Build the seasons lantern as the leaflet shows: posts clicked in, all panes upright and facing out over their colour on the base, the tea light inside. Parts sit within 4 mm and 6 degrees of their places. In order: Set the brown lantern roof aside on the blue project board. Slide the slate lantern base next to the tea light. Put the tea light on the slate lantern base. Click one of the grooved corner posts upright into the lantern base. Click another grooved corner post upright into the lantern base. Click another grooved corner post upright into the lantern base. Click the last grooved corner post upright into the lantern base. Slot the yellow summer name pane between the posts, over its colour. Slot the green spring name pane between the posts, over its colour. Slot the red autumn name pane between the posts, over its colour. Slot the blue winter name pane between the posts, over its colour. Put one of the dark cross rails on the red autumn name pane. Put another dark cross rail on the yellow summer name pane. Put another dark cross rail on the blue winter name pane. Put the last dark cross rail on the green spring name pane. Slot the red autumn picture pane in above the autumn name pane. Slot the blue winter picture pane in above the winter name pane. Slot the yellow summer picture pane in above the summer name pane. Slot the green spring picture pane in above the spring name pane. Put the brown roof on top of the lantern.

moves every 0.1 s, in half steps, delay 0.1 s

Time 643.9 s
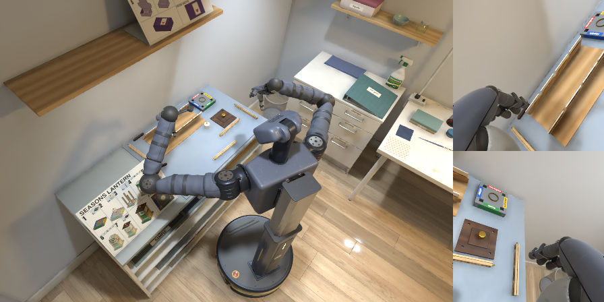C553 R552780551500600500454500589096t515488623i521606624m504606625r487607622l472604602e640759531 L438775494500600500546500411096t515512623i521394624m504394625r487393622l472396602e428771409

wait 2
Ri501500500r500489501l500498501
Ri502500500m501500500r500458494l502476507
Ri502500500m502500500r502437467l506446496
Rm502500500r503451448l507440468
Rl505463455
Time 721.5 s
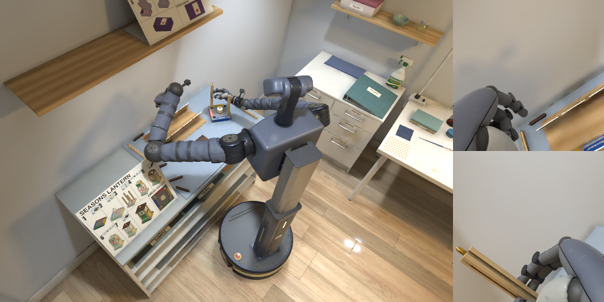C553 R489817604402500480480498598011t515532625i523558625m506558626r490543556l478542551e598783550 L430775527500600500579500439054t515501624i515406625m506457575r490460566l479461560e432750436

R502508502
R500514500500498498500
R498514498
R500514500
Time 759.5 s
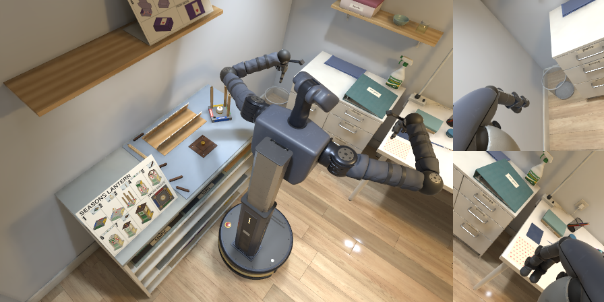C553 R728776494499600501557500582038t515520625i524573626m506573625r490540566l479539559e705734394 L594775606500600500474500403096t515512623i523394624m507394625r490460566l479461560e511750568

L497500501 B519500500
B534500500
B546500500
B555500500
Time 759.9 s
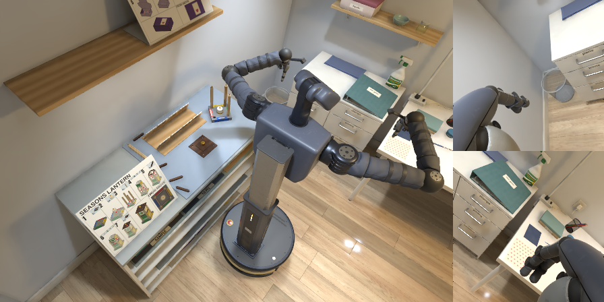C553 R732775498500600501557499582038t515520625i524573626m506573625r490540566l479539559e709734399 L598774610500600500474500403096t515512623i523394624m507394625r490460566l479461560e516750574

B560500500
B561500500
B557500499
B550500499
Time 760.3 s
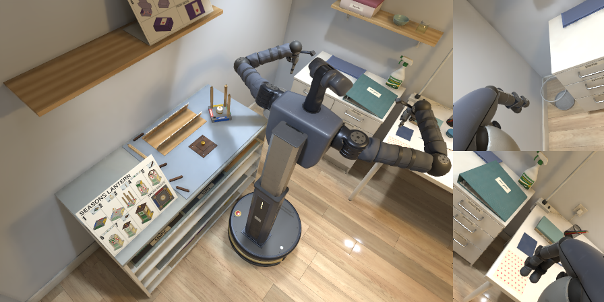C553 R749776519499600500557500582038t515520625i524573626m506573625r490540566l479539559e725734418 L615775631500600500474500403096t515512623i523394624m507394625r490460566l479461560e532750593

B539500500
B525500500
B510500500
B501500504
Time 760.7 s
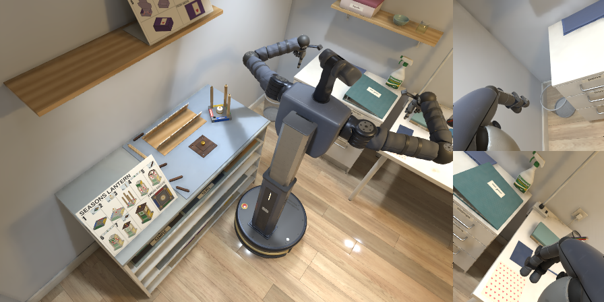C553 R760776532499600500557501582038t515520625i524573626m506573625r490540566l479539559e736734432 L627775644500600499474499403096t515512623i523394624m507394625r490460566l479461560e543750606

B499500512
B500500522
R500502507 B500500531
L502506508 B500500539
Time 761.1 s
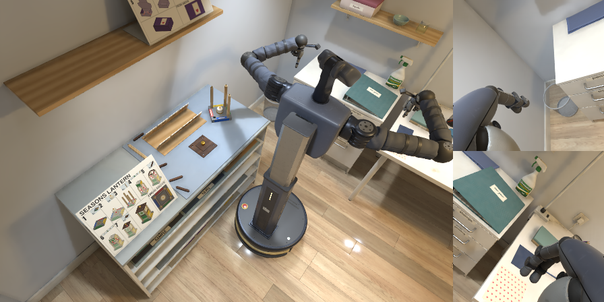C553 R758775536499600501555500584038t515520625i524573626m506573625r490540566l478539559e738734436 L621774643500600500477500403096t515512623i523394624m507394625r490460566l479461560e540750604

B500500546
L494498498 B500500553
R497496497 B500500560
R499498501 L496498499 B500500566
